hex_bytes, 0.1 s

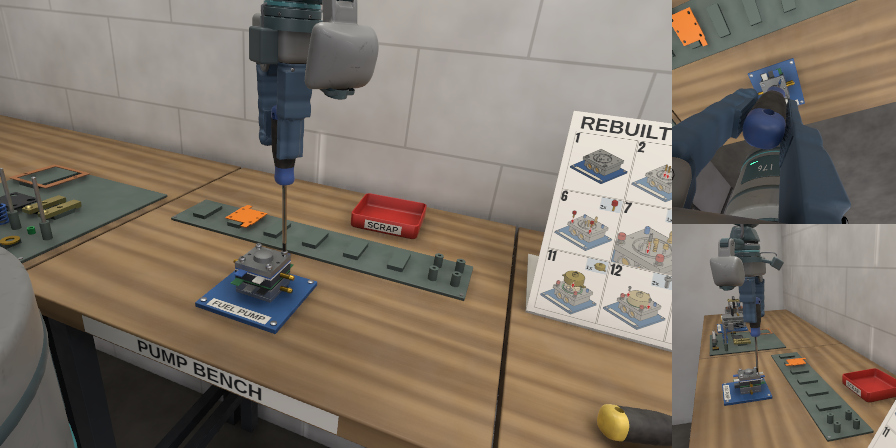R -49 156 536, -1 100 0, 55 1 -84, 31. Base. Camera 372, 3 43 90, 100 -7 0

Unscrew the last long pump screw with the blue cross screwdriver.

7B874F7C67FD853904FFF800800800
